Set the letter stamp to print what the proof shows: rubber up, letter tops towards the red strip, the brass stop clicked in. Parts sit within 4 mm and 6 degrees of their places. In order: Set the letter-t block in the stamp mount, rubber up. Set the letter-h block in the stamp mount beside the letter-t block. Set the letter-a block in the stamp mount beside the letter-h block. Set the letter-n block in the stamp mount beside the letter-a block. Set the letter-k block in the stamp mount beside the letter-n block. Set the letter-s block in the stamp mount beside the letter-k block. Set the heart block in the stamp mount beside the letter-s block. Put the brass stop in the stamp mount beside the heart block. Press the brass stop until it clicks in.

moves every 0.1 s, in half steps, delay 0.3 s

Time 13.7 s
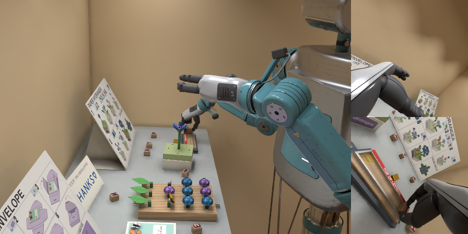C519 R526660687500592539400501499011t515528624i515563625m506545563e603625626 L525548468490513599599499511096t515512623i521394624m504394625e607593416

Rt500499500i500502500
Rt500498500i500502500
Rt500497500i500503500
hold
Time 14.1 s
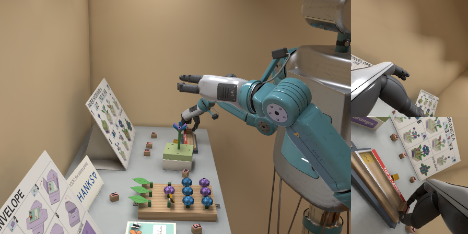C519 R526660688500592539400501499014t515526624i515566625m506545563e603625626 L525548468490513599599499511096t515512623i521394624m504394625e607593416

Rt500499500i500503500m500499505
Rm500500506
Rm500500506
Rm500500506
Rm500499504
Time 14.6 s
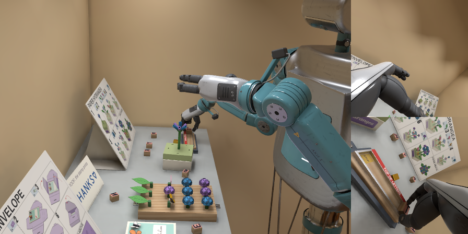C519 R526660688500592539400500499018t515524624i515569625m506544566e603625626 L525548468490513599599499511096t515512623i521394624m504394625e607593416

Rt500499500i500501500m500499503
R500496500t500495500i500505500m500500502
R500490500
R500476500
